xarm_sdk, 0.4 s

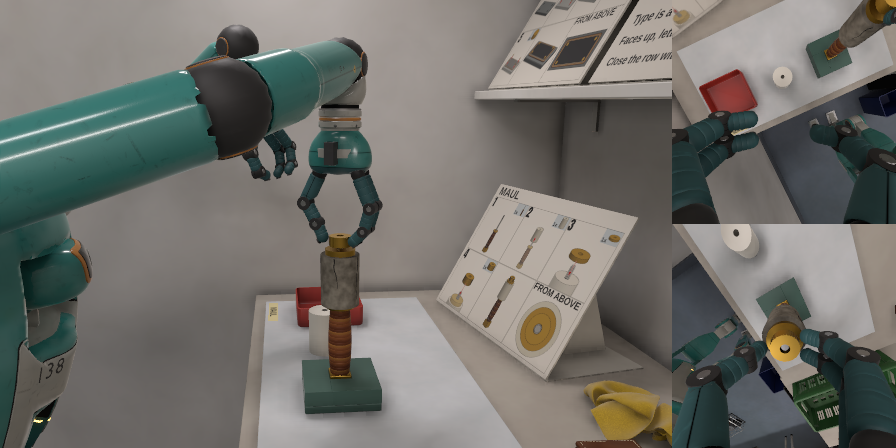R 506 102 1062, 0 -1 -100, 90 -43 0, 34, tips 0 -26 145, 12 25 147, -12 25 147. L 418 312 1116, 26 -15 -95, -47 -88 1, 48, tips 0 33 130, 12 -32 130, -12 -32 130. Base. Camera 414 -742 1247, 10 97 -20, 99 -10 0
right.set_servo_cartesian([505.8, 101.9, 1061.9, 180.0, 0.5, 64.3])
right.set_gripper_position(227)
right.move_thumb(0.0, -26.1, 145.4)
right.move_index(11.5, 24.6, 146.8)
right.move_middle(-11.5, 24.8, 146.8)
left.set_servo_cartesian([417.8, 311.8, 1115.9, 179.3, -17.6, -27.6])
left.set_gripper_position(321)
left.move_thumb(0.0, 33.0, 129.7)
left.move_index(11.5, -31.7, 130.4)
left.move_middle(-11.5, -31.7, 130.4)
base.move(0.0, 0.0, 0.0)

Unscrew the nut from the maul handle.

right.set_servo_cartesian([505.9, 102.0, 1061.9, 179.8, 0.3, 9.8])
right.set_gripper_position(213)
right.move_thumb(0.0, -24.1, 144.9)
right.move_index(11.5, 22.1, 146.3)
right.move_middle(-11.5, 22.3, 146.3)
left.set_servo_cartesian([417.8, 312.0, 1116.1, 179.3, -17.6, -27.6])
left.move_thumb(0.0, 33.0, 129.9)
left.move_index(11.5, -32.2, 130.5)
left.move_middle(-11.5, -32.2, 130.5)
base.move(-0.1, 0.0, 0.0)
